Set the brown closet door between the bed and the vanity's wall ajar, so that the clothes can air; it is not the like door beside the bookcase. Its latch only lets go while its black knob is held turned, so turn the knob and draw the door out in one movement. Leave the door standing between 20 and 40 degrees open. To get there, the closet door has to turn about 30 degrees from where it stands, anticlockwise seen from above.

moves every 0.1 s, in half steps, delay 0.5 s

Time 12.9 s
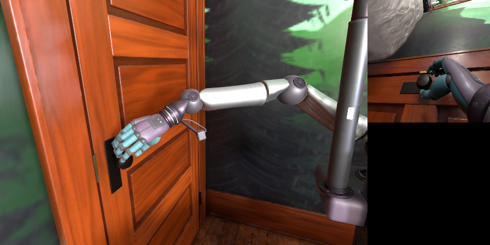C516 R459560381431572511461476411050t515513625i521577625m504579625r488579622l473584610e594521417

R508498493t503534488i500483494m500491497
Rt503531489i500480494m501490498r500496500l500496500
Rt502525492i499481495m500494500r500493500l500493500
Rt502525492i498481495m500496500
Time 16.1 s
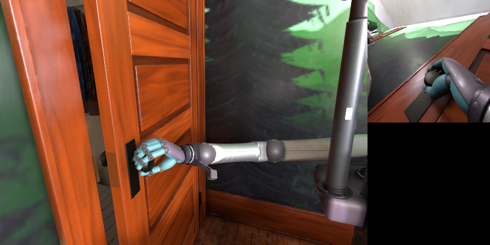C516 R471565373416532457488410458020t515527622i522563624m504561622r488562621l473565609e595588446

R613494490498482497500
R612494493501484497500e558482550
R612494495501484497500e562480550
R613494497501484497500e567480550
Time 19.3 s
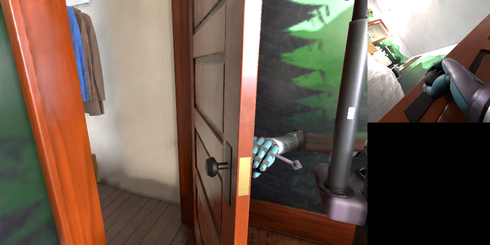C516 R546565367439531427507410456020t514528622i521564624m504561623r488563621l473565609e637589475

Rt500498500i499501500m500501500r500501500l500501500
Rt500496500i499504500m500503500r500503500l500503500
Rt500495500i499506500m500505500r500505500l500505500
Rt501485502i499515501m500517501r500518500l499518500
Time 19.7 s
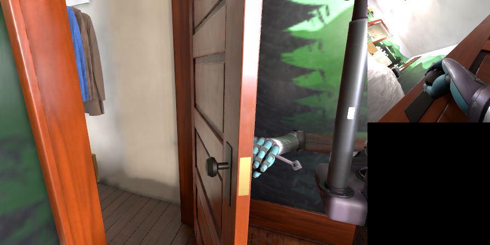C516 R546565367439531427508410456018t514530621i522564624m504562623r488563621l473565609e637589475

Rt501470502i499529500m500524502r500526501l499526498
Rt501476502i499524500m500521502r500522501l499522497
Rt501489500i500512499m500515500r500513499l501511497
Ri500501500m500508500l501504499
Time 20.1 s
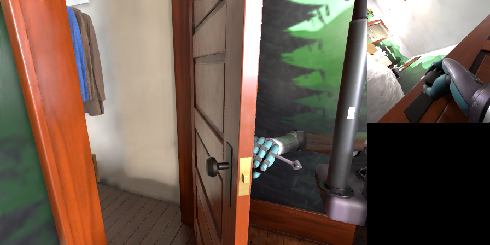C516 R546565367439530427508410456025t514525622i522567624m504564623r488565621l473567609e637589475

R503500496
R509492509500502496500r500501500
R520482523
R536474544500502496500
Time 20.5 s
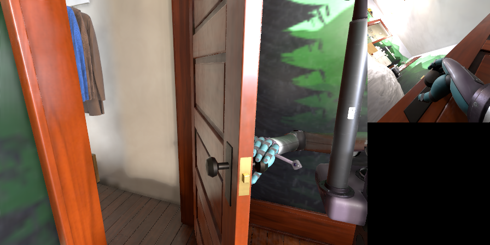C516 R546565368439530427507410457079t515498624i521595625m504589626r488592622l471594607e637589475

R550470557
R561466569
R567464575
R567466575
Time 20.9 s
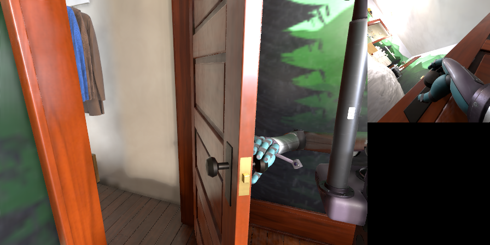C516 R547564369439531427506410457080t515499624i521594625m504595625r488595621l473595607e638588476

R562468571e609462506
R550474557e587470500
R536480540
R521490521
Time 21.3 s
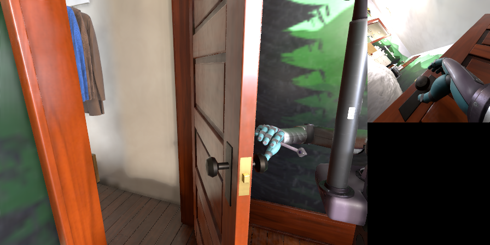C516 R556559380439532428504410457080t515499624i521594625m504595625r488595621l473595607e650582480

hold
hold
R501500497
hold
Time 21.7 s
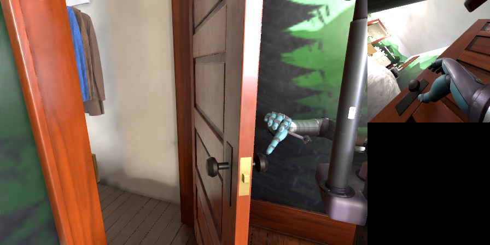C516 R566553392438532428504410457080t515499624i521594625m504595625r488595621l473595607e669576481

hold
hold
hold
hold
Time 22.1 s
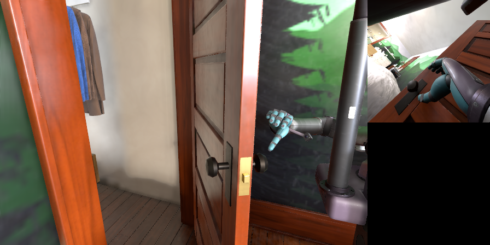C516 R568553394439532428504410457080t515499624i521594625m504595625r488595621l473595607e674574481

hold
hold
hold
hold
